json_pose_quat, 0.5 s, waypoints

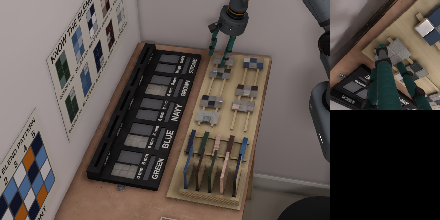R 401 -418 38, 24 -7 -97, -92 28 -25, 57. Base. Camera 562 1156 1309, 3 -71 -70, -100 2 -6
{"arm": {"position": [0.401, -0.418, 0.038], "rotation": [0.077, -0.590, 0.797, -0.103], "gripper": 0.057}, "base": [0.000, 0.000, 0.000]}

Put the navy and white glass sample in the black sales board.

{"arm": {"position": [0.406, -0.414, 0.057], "gripper": 0.054}}
